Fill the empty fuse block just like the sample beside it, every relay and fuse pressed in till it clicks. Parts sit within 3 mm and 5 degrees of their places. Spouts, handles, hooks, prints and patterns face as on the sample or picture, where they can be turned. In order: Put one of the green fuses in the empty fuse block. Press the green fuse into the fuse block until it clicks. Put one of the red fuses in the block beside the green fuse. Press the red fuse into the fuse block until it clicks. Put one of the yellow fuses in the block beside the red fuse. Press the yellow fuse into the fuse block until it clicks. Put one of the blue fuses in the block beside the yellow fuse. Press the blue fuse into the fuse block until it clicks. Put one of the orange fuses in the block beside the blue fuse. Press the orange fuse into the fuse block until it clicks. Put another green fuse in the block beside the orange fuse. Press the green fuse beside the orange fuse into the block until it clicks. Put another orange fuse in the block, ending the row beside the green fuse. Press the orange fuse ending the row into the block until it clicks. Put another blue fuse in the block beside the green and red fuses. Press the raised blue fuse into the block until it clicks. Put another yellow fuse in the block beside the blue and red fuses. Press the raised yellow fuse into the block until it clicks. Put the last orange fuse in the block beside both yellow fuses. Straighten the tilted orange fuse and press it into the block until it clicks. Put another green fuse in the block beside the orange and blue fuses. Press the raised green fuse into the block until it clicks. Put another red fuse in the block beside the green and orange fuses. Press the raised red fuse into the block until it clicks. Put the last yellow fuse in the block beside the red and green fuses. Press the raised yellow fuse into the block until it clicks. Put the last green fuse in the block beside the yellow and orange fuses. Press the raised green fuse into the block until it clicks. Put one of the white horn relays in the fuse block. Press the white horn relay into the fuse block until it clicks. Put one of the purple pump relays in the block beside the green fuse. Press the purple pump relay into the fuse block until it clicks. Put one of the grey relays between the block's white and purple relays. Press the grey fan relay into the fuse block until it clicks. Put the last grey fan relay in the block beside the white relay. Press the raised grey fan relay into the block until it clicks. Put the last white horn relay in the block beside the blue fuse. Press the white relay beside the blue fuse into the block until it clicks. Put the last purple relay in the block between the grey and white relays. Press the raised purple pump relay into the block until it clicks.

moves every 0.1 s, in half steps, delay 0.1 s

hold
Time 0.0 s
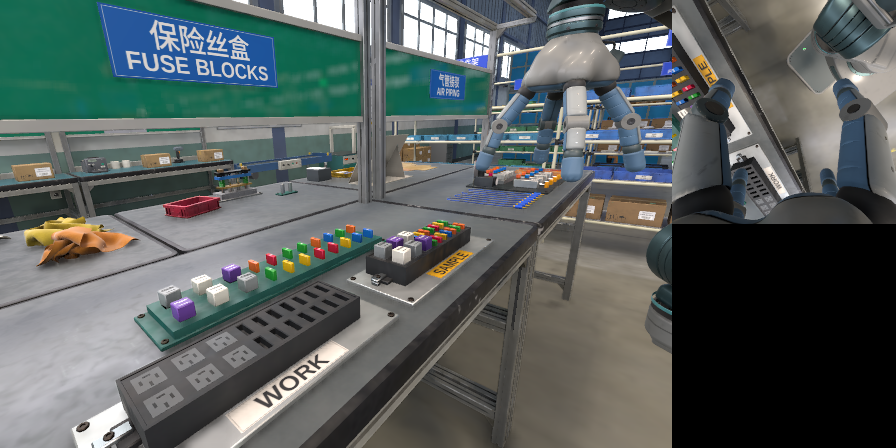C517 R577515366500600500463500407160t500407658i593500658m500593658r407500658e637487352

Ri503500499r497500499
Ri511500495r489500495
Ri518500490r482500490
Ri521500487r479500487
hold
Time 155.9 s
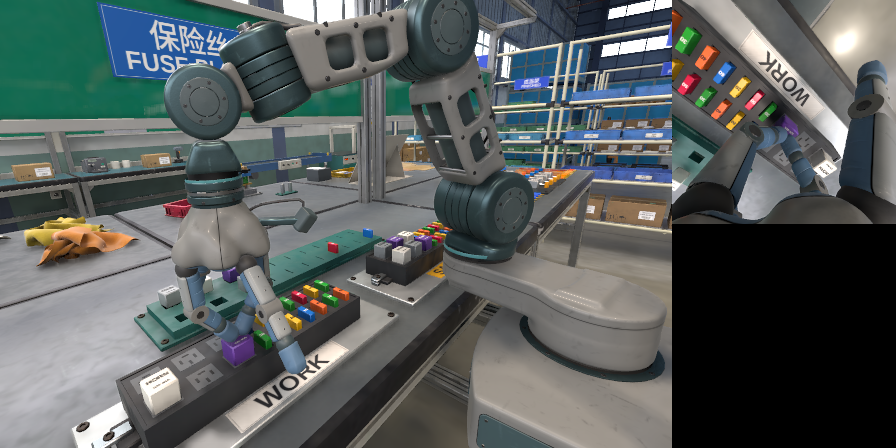C517 R464559336499600500431499428000t500493657i616500645m500507657r384500645e528474364

R502520501t500519488i493500505r507500505
R502506501i493500505m500473480r506500504
R502492501i493500504
R502478501i495500503r504500502
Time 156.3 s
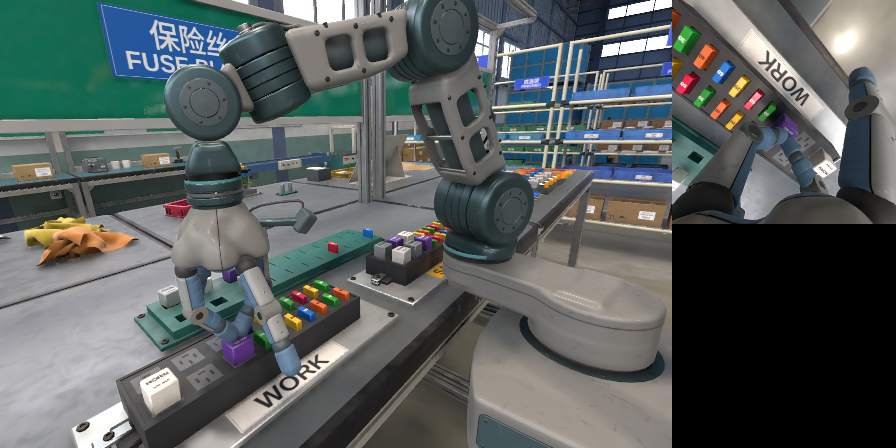C517 R464559336500600500431500428000t500494656i608500651m500506656r391500650e528474363

R502472501i496500502r504500502
R500484500i495500502r505500503
Ri496500502r505500503
Ri496500502r505500502
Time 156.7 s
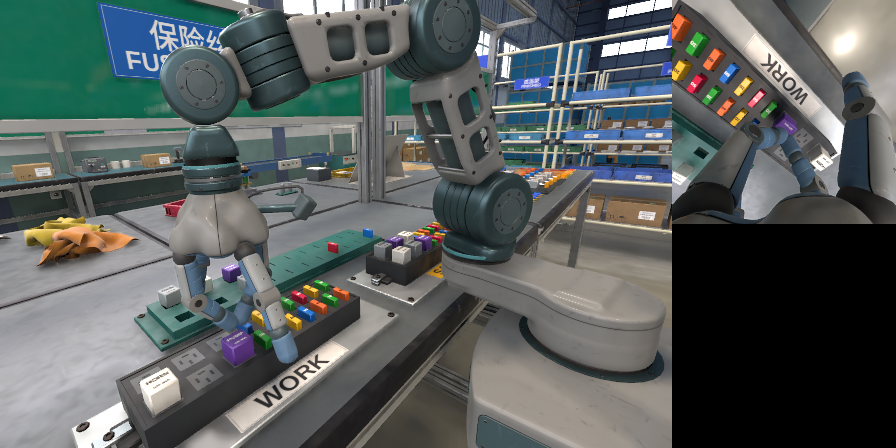C517 R464555336500600500431500428000t500494656i601500654m500506656r396500653e529474364

Ri497500502r502500501
R502498501t500518489i498500501m500473481
R499484502t500508493i505500497m500485488r494500497
R499470508t500489499i518500489m500507497r485500491
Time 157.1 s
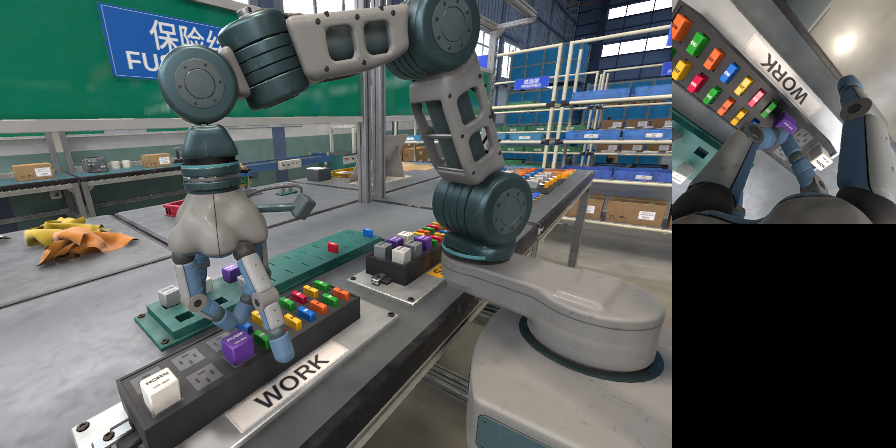C517 R464554336500600500431500428000t500493656i599500655m500506656r398500654e529473364

R494472530t500479501i521500487m500524501r481500487
R488482557t500478502i517500488m500525503r484500488
R480490584t500485502i511500491r489500491
R476494602e499512538
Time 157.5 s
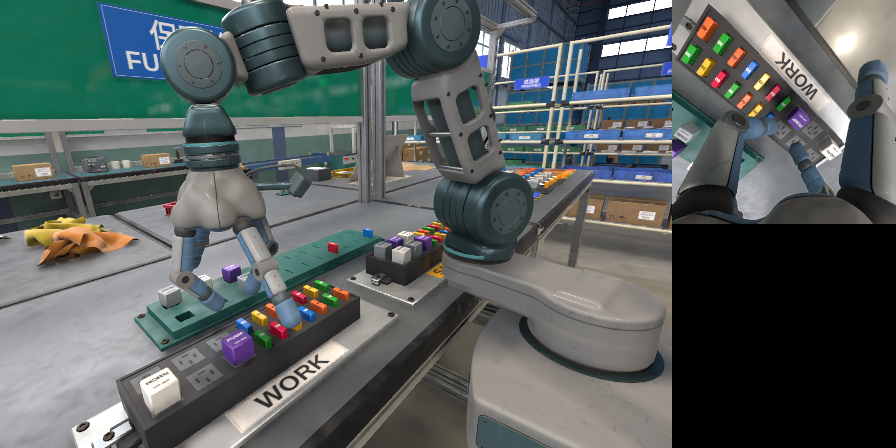C517 R463550344500600500431500427035t500472657i619500642m500527657r380500642e530473366

R475498610m500502500
R477500611
R476500608t500501500
R476502608
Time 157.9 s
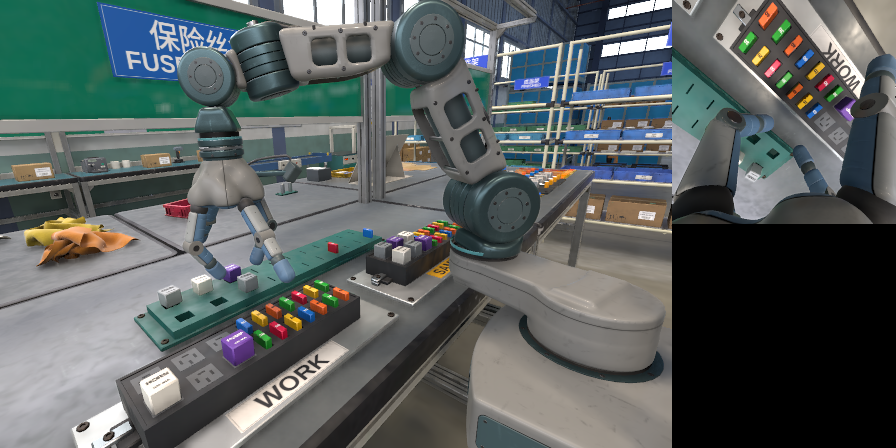C517 R457549370500600500431500427043t500469657i624500639m500531657r376500638e528476376

R477510604m500499500
R479520594
R482542572
R487560553
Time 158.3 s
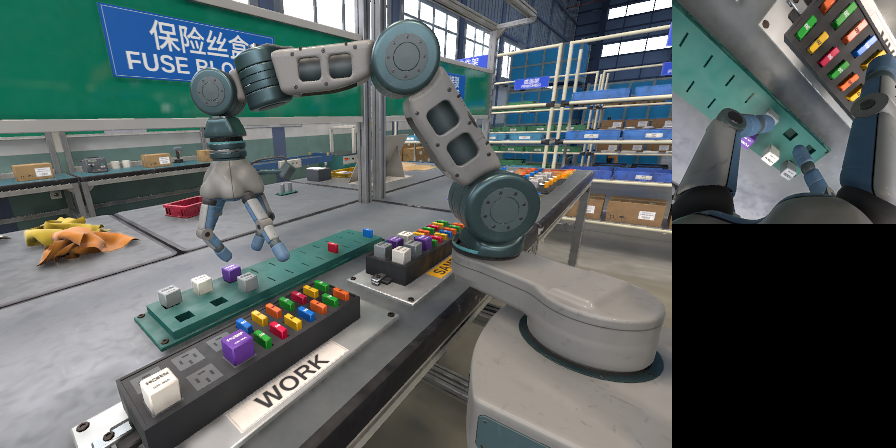C517 R453554390501600500431500427041t500470657i624500639m500530657r376500638e524479383

R494560530
R498546512
R500526500
hold
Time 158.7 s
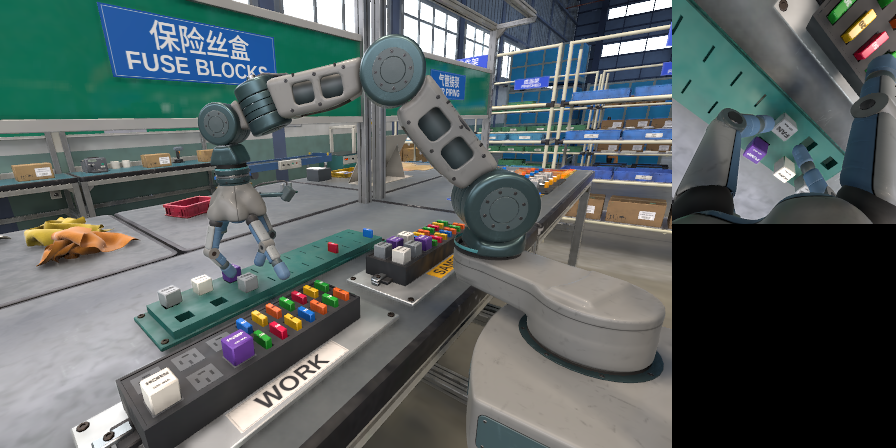C517 R452564394500600500431500428041t500470657i624500639m500530657r376500638e521482385

R500500500
hold
hold
R500512500t500505500m500495500
R500524500
